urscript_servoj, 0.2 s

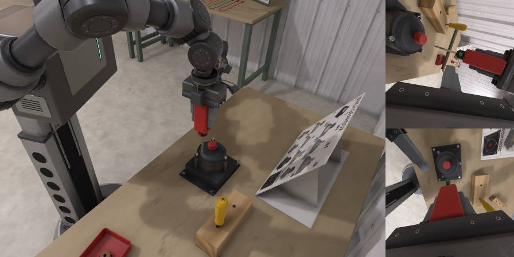R joints 128 5 -126 94 -55 36 -75, 535 -82 1120, 0 0 -100, 96 -28 0, 42. L joints 75 39 -84 107 -26 16 -20, 513 7 1069, 0 -94 -35, 0 -35 94, 0. Torso joints 775. Base. Camera 662 -694 1616, -19 74 -65, 97 26 2
servoj([2.2407, 0.0878, -2.1997, 1.6448, -0.9610, 0.6213, -1.3160]) # right
rq_move(158) # right
servoj([1.3043, 0.6765, -1.4616, 1.8651, -0.4474, 0.2775, -0.3509]) # left
rq_move(255) # left
set_torso([0.775])
set_base([0.000, 0.000, 0.0000])

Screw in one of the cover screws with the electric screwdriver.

servoj([2.2667, 0.0668, -2.1888, 1.7007, -0.9209, 0.6166, -1.4769]) # right
rq_move(181) # right
servoj([1.3032, 0.6762, -1.4620, 1.8639, -0.4469, 0.2781, -0.3516]) # left
rq_move(254) # left
set_base([0.000, 0.000, -0.0002])
